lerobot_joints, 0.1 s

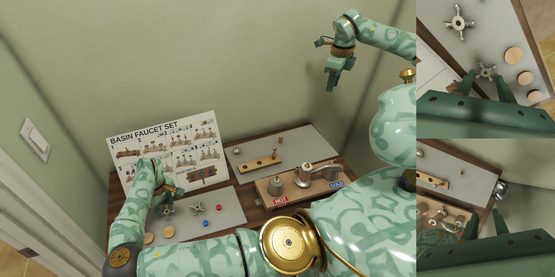R joints 124 26 -94 71 -119 130 -37, 565 -173 1140, 0 -1 -100, 59 -81 1, 32. L joints 115 88 -115 104 -121 97 -150, 404 503 901, 0 0 -100, -68 73 0, 48. Torso joints 279. Base. Camera -97 381 1675, 71 -9 -70, -23 -97 -10
{"right_j1.pos": 123.7, "right_j2.pos": 26.0, "right_j3.pos": -94.0, "right_j4.pos": 70.7, "right_j5.pos": -119.1, "right_j6.pos": 129.9, "right_j7.pos": -37.1, "right_grip.pos": 29, "left_j1.pos": 115.2, "left_j2.pos": 87.7, "left_j3.pos": -114.7, "left_j4.pos": 103.6, "left_j5.pos": -121.2, "left_j6.pos": 97.0, "left_j7.pos": -150.5, "left_grip.pos": 43, "t1.pos": 279.2, "forward.pos": 0.0, "left.pos": 0.0, "turn_left.pos": 0.0}

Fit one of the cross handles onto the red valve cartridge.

{"right_j1.pos": 123.7, "right_j2.pos": 26.0, "right_j3.pos": -94.0, "right_j4.pos": 70.7, "right_j5.pos": -119.1, "right_j6.pos": 129.9, "right_j7.pos": -37.1, "right_grip.pos": 29, "left_j1.pos": 113.8, "left_j2.pos": 87.3, "left_j3.pos": -115.2, "left_j4.pos": 103.5, "left_j5.pos": -120.5, "left_j6.pos": 94.4, "left_j7.pos": -149.2, "left_grip.pos": 43, "t1.pos": 279.2, "forward.pos": 0.0, "left.pos": 0.0, "turn_left.pos": 0.0}
